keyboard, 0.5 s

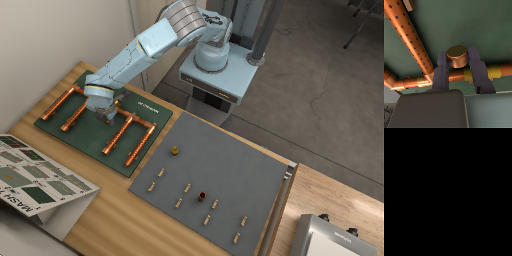R -255 822 461, -4 100 -6, -88 -1 47, 26. Base. Camera 883, 6 88 47, 100 -7 0

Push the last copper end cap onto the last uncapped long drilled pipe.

> d39 r32 s98 x25
